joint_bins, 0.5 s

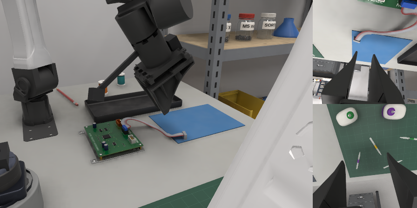R joints 1 28 71 84 89 -2, 397 -295 118, -5 1 -100, -6 100 2, 75. L joints 50 -4 120 42 113 43, 290 89 77, 52 -1 -85, 4 100 1, 27. Camera 69 -326 282, 42 82 -39, 89 -45 1

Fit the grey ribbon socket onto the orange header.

128 128 128 128 128 128 255 95 192 73 133 73 66 92
